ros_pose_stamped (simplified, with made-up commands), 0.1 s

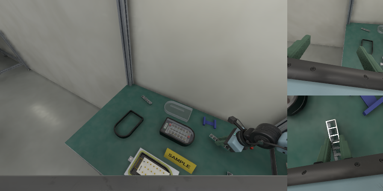R 377 -386 41, 30 26 -92, 66 -75 0, 20. L 403 447 497, 79 -29 -55, -48 -84 -24, 110. Base. Head 0 46. Camera 112 0 650, 69 0 -72, 0 -100 0
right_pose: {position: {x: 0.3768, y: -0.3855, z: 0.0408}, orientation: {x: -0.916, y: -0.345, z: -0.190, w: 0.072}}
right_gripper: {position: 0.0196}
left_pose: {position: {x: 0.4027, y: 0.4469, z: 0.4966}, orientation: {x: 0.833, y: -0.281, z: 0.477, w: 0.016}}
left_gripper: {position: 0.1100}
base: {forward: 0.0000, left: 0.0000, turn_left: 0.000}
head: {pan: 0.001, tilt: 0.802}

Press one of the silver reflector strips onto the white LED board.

right_pose: {position: {x: 0.3669, y: -0.3566, z: 0.0658}, orientation: {x: -0.912, y: -0.357, z: -0.189, w: 0.074}}
right_gripper: {position: 0.0000}
left_pose: {position: {x: 0.4026, y: 0.4471, z: 0.4963}, orientation: {x: 0.833, y: -0.281, z: 0.476, w: 0.016}}
base: {forward: 0.0001, left: 0.0000, turn_left: 0.000}
